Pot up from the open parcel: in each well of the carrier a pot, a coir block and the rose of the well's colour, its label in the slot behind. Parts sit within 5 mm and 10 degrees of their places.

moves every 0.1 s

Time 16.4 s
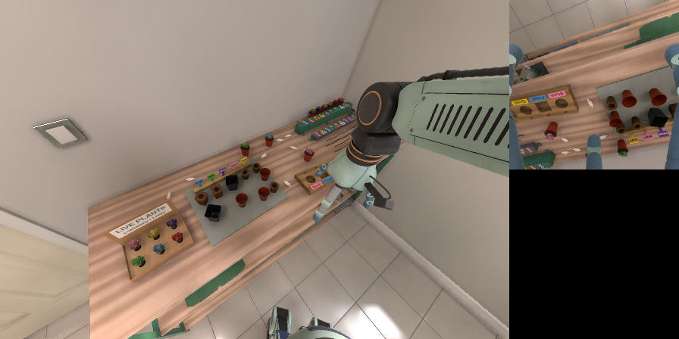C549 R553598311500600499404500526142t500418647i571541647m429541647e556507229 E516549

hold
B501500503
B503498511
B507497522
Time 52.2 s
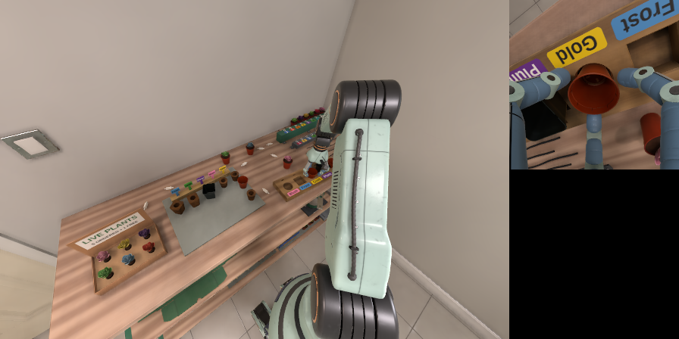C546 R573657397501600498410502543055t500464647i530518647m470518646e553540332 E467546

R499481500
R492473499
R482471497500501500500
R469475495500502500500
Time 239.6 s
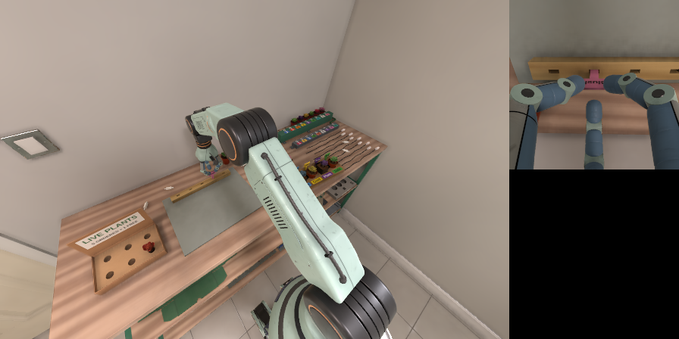C546 R449650391501600499401501489023t500480647i517510646m483510647e497554327 E467546

R500515500
hold
R500502500
hold
hold
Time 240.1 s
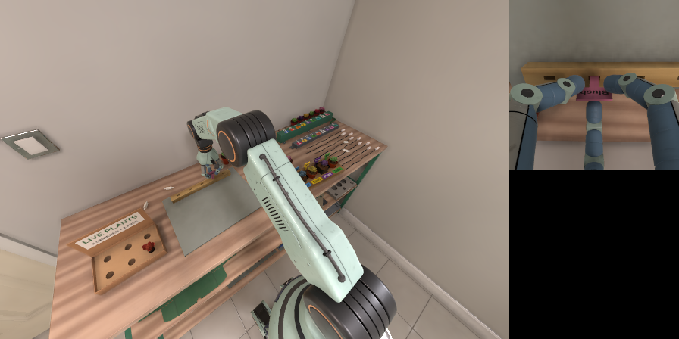C546 R449654391501600499401500489024t500480647i517510646m483510647e496555327 E467546

Rt500505500i496498500m505497500
hold
Rt500505500i496498500m505497500
Rt500505500i496498500m505497500
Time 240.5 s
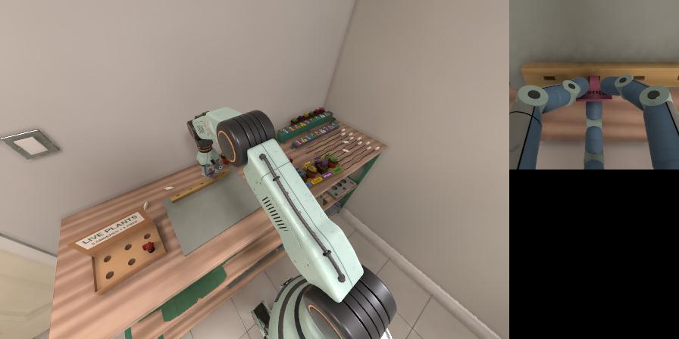C546 R449654391501600499401500489014t500486647i514508646m488507647e496555327 E467546

Rt500505500i496498500m505497500
Rt500505500i496497500m505497500
Rt500505500i496497500m505497499
Rt500500499i495497500m501500499
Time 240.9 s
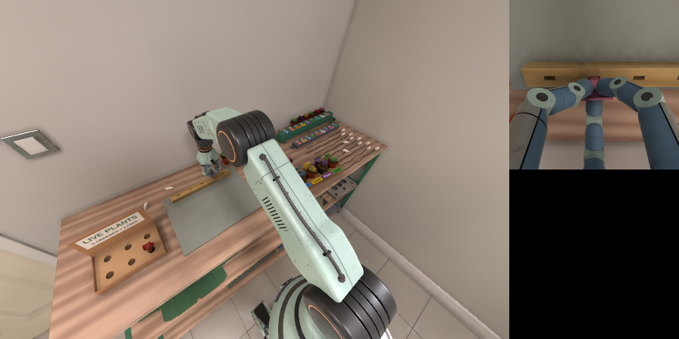C546 R449654391501600499401500489005t500490647i510505647m491505648e496555327 E467546

Ri495498500
Rt500499499i494497499
Rt500504499i497499498m505497497
Rt500507498i493497495m510494495
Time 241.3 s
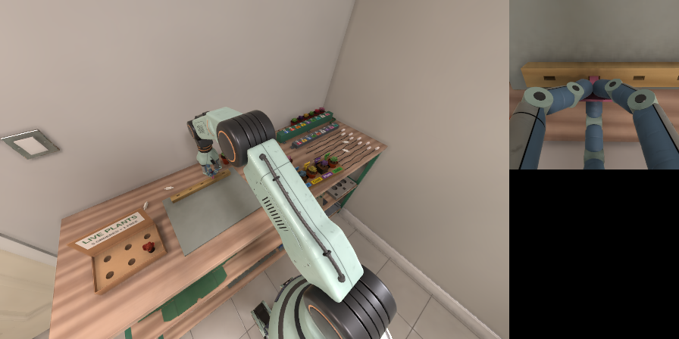C546 R449654391501600499401500489003t500490646i507503647m490506647e496555327 E467546

Rt500508497i492496494m511493494
hold
R500495500m510494495
R500484500
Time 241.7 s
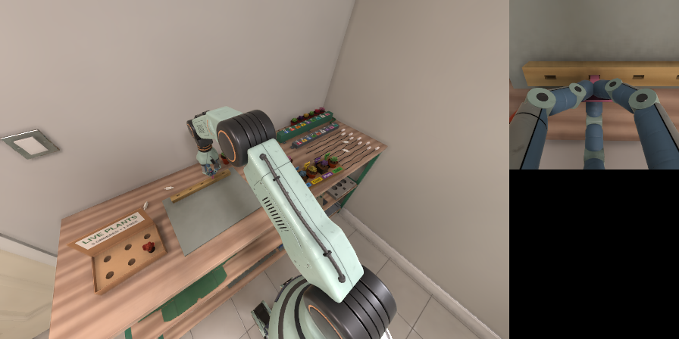C546 R449652391501600499401501489001t500492646i507503646m491505647e496555327 E467546

R503472500
R507463499500501500500
R518462499
R531465499501501501500
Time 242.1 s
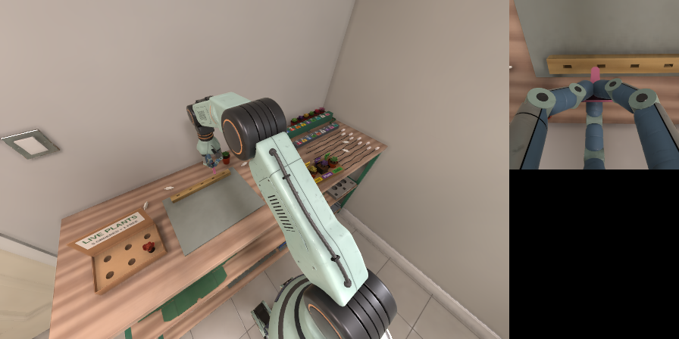C546 R454637391500600500400500490001t500492646i507502646m491505647e501547324 E467546

R542471498501502501500
R550478497501502500500
R552486497501502500500
R553491498501502500500
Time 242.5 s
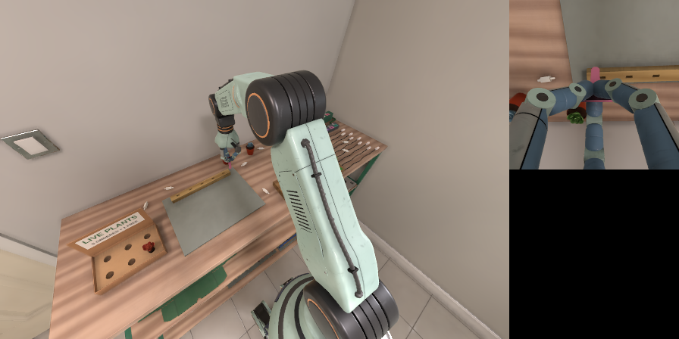C546 R473629390499600502400499493001t500492646i507502646m491505647e513533318 E467546

R554495498501502500500
R554498498501502500500
R553499498501502500500
R554500498501502500500
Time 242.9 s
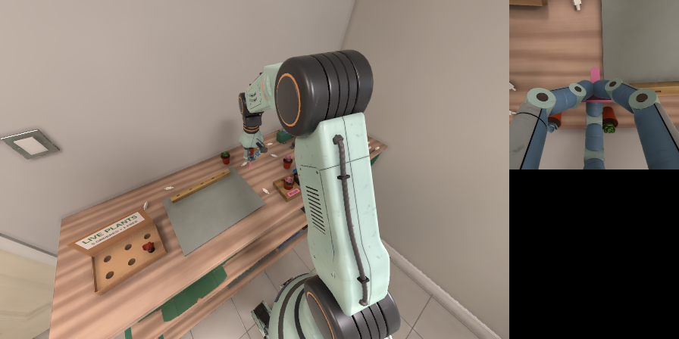C546 R499627389497600504400498496001t500492646i507502646m491505647e524526313 E467546

R554502497501502500500
R554504498501502501500
R554506498
R552510498501501500500
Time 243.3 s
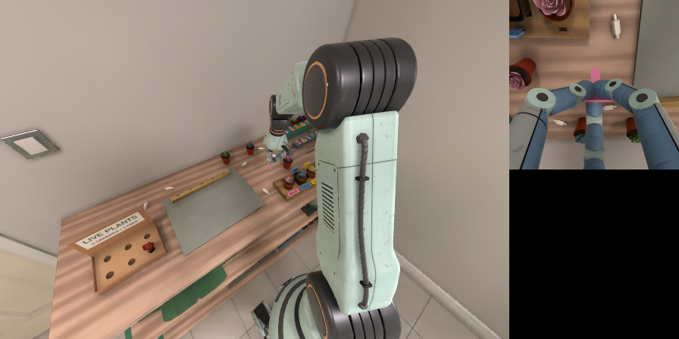C546 R523629388496600505400496499001t500492646i507502646m491505647e532522310 E467546

R545514498501502499500
R535520498
R522522499500501500500
R510521500
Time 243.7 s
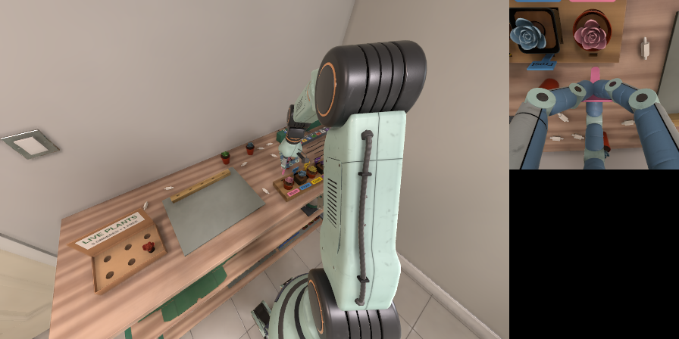C546 R536638388495600506400495501001t500492646i507502646m491505647e538523313 E467546

R502514501
R499506500
hold
hold
hold
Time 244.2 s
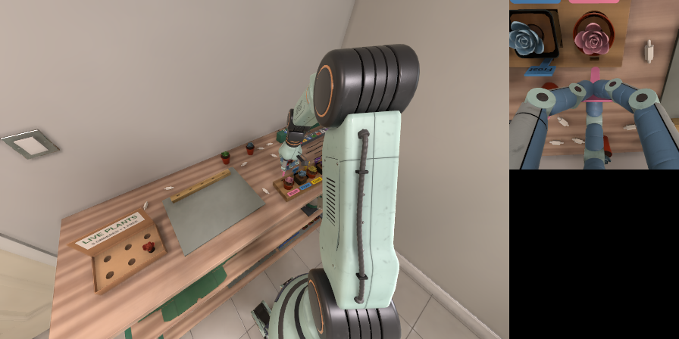C546 R536640388496600506400496501001t500492646i507502646m491505647e538524315 E467546

R500505500500500499500
R500509500500501498500
R500511501499501498500
R500511501499501498500
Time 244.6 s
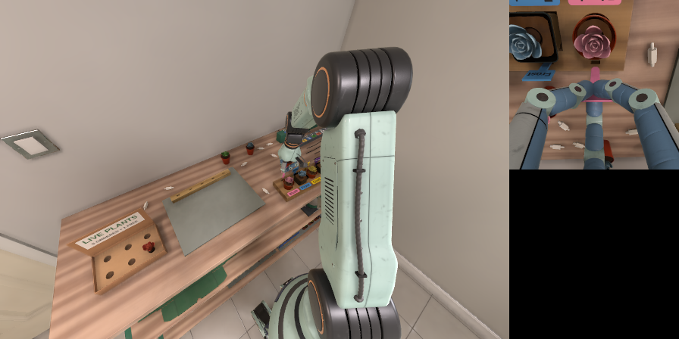C546 R536644388498600505400498501001t500492646i507502646m491505647e537526317 E467546

R500511500
R500511500
R500512500
R500511500
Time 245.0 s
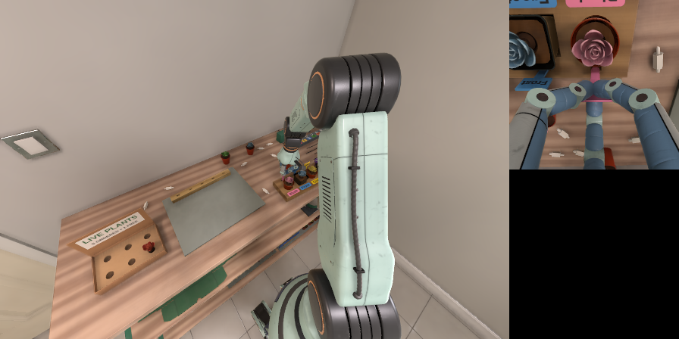C546 R536649388499600505400499502001t500492646i507502646m491505647e537528319 E467546

R500510500
R500509500
R500506500
hold
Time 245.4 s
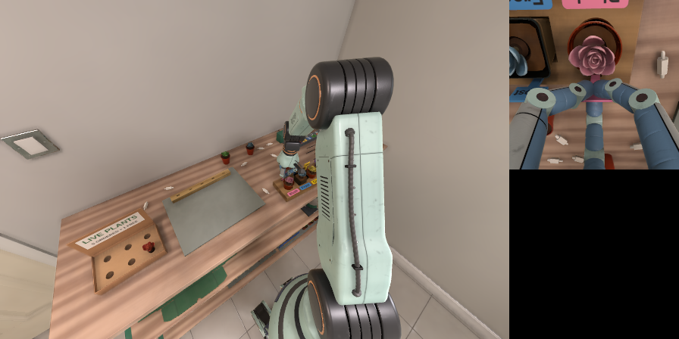C546 R537652388499600505400499502001t500492646i507502646m491505647e537529321 E467546

hold
hold
Rt500503498i496499498m505497497
Rt500499500i499500500m501500500
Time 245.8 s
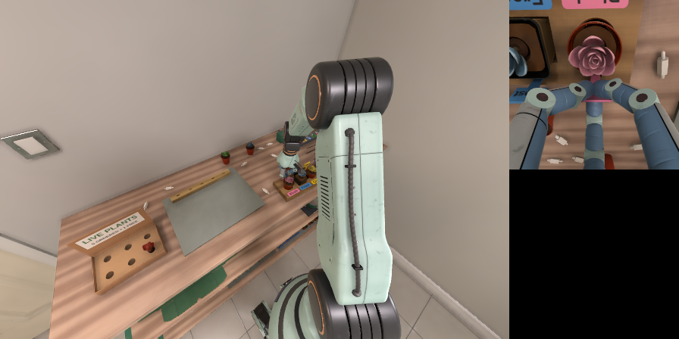C546 R537652388499600505400499502001t500492646i507502646m491505647e537529321 E467546

Rt500498500i502501500m498501500
Rt500496500i504502500m496502500
Rt500494500i506504500m495503499
Rt500494500i505504500m496502499
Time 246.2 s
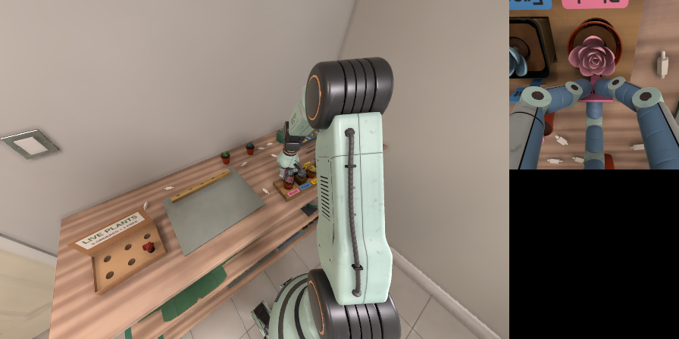C546 R537652388499600505400499502009t500487646i510504646m488507647e537529321 E467546

Rt500497500
Rm499500500
R500495500
R500485500m501499500
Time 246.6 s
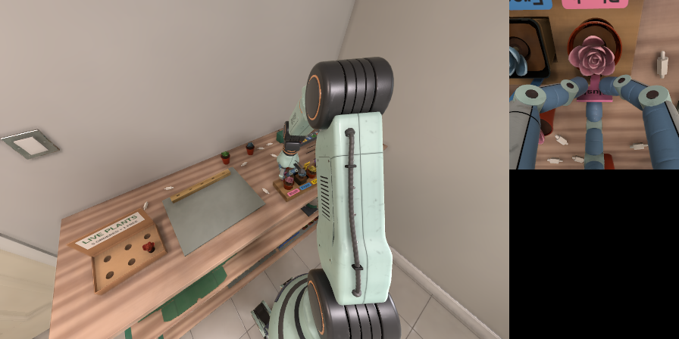C546 R536652388499600505400499502016t500484646i513507646m485508647e537529321 E467546

R501474500
R502466500i501501500
R508462500499500500500
R517458501498500500500
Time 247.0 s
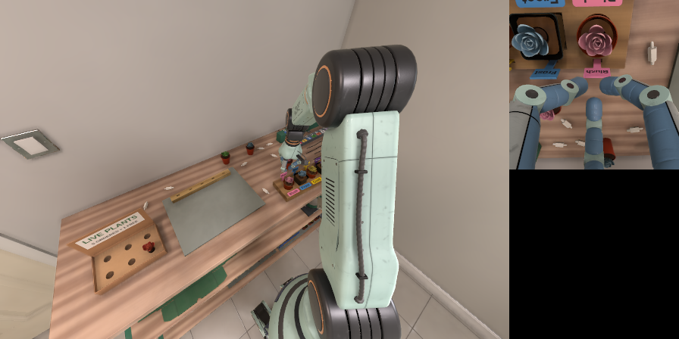C546 R538638388499600505400499502016t500484646i514508646m486508647e538524314 E467546

R527459502498500500500
R535463503498500499500
R539467504497500499500
R539470504
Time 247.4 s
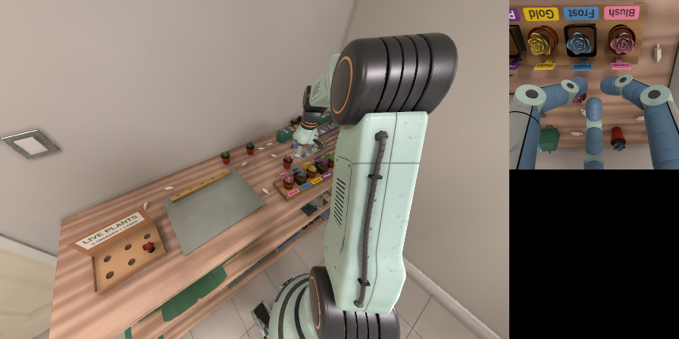C546 R552621389499600502400499502016t500484646i514508646m487508646e542521310 E467546

R536473503498500499500
R530477502498500499500
R524481502
R518487502
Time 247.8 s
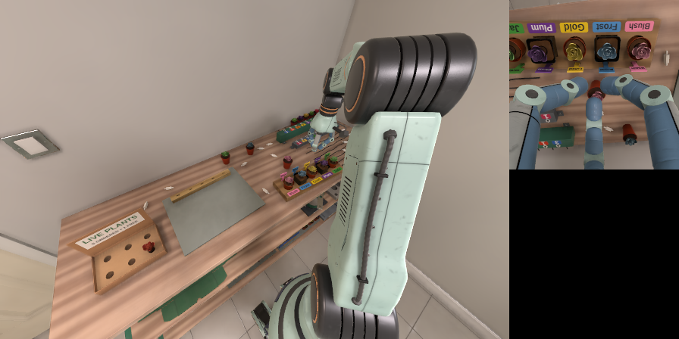C546 R564612390500600499400500502016t500484646i514508646m487508646e547521310 E467546

R511491501
hold
R501499500
hold
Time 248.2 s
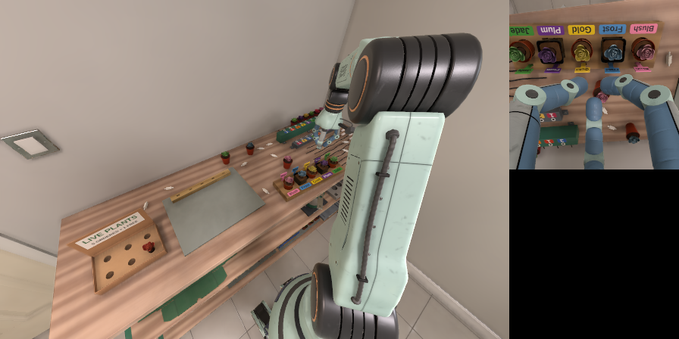C546 R568609391500600499400500502016t500484646i514508646m487508646e548521310 E467546

hold
hold
hold
hold
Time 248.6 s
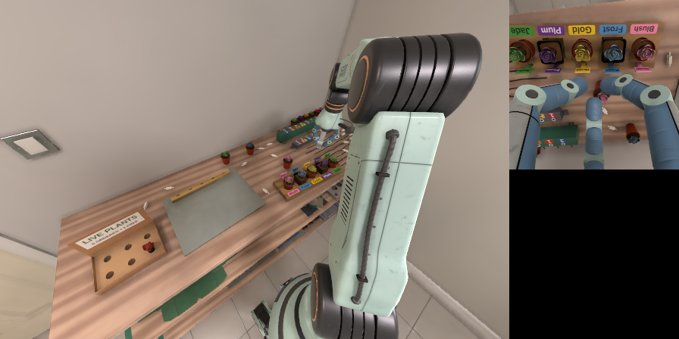C546 R568609391500600499400500502016t500484646i514508646m487508646e548521310 E467546

hold
hold
